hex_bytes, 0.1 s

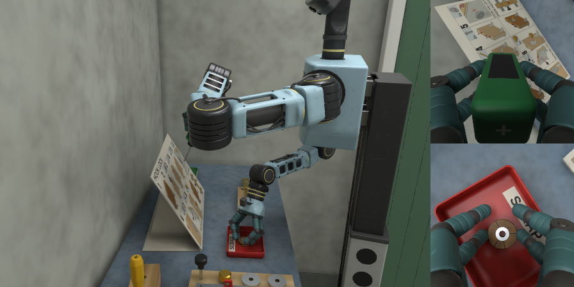R 95 677 979, -30 84 -45, -83 0 56, 23, tips 18 -20 130, 19 19 130, -19 25 131, -19 -26 131. L -60 345 1099, -30 86 41, 67 49 -55, 35, tips 18 26 130, 19 -25 130, -19 -24 130, -19 24 130. Base. Camera 706, 0 33 94, 100 -1 0

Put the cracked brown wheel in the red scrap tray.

800800800800800800C3A8007E280680081F80680081C8088007DF809800800800800800800D1E800800800800800800800800800800800800800800800
